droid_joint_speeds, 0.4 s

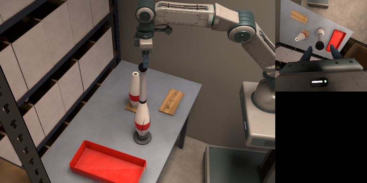R joints -22 36 -24 53 14 93 173, 646 110 545, 0 -1 -100, -18 98 0, 62. Torso joints 560. Base. Camera 531 1066 1325, 11 -70 -71, -99 -15 -1

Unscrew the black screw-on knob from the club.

[0.00, 0.03, 0.00, 0.19, 0.01, -0.21, -0.04, 0.44, 0.000, 0.000, 0.000, 0.000]
